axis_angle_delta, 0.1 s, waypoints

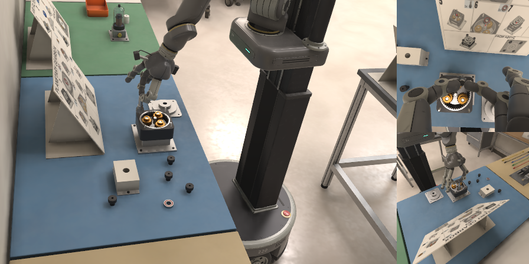R 546 85 177, 41 -7 -91, -10 -99 3, 7, tips 0 -17 158, 30 96 176, 0 12 160, -30 107 171. Base. Camera 960 1364 1044, -37 -72 -59, -92 37 12

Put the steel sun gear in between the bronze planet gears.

position: -3.8 2.1 0.4; rotation: -0.20 0.40 0.90 0.2; gripper: 0.0; thumb: 0.0 0.9 -0.6; index: 0.0 0.0 0.0; middle: 0.0 -1.6 -0.9; ring: 0.0 0.2 -0.1
base: 0.0 0.0 0.0
